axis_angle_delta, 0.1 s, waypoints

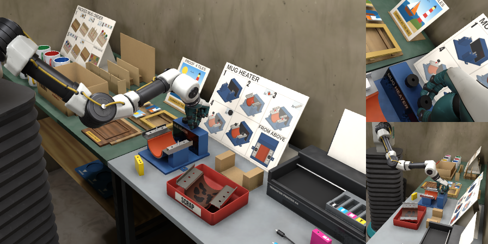R 522 -507 119, 0 0 -100, 99 16 0, 19, tips 15 30 124, 24 64 125, 6 65 125, -10 41 56, -22 41 51. Base. Camera -769 -1297 952, 74 48 -48, 54 -84 0

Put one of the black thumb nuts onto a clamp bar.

position: -0.8 -0.5 2.0; rotation: 0.01 0.01 1.00 7.5; gripper: 0.5; thumb: 0.1 1.6 -0.5; index: -0.1 -0.8 -0.2; middle: 0.1 -0.8 -0.3; ring: 0.0 0.2 -0.1; little: 0.1 -0.1 0.1
base: 0.0 0.0 0.0
